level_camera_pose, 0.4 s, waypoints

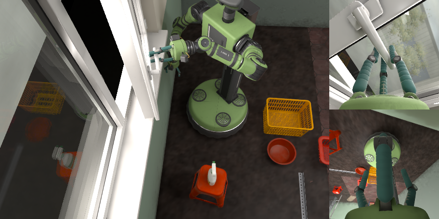R -76 1672 1151, 0 100 0, -61 0 79, 102. L -134 899 700, -94 -13 -31, 12 -99 4, 26. Camera 2463, -8 89 44, 100 9 0
R481918538500600500439500579102 L467725425406487469512401504026

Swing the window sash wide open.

L507724441408489462510401505000
